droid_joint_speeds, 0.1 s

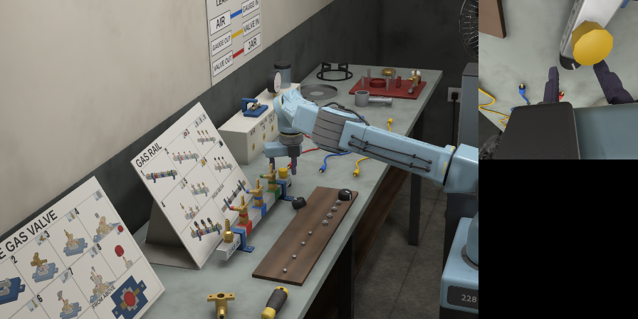R joints 94 80 -70 57 42 95 153, -260 -599 43, 0 0 -100, 51 -86 0, 49. Torso joints 531. Base. Camera 1588 69 925, -84 -38 -39, -39 92 -5

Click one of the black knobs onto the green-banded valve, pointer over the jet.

[0.00, 0.08, 0.04, 0.02, 0.10, -0.11, 0.02, 0.32, 0.001, 0.000, 0.000, 0.00]
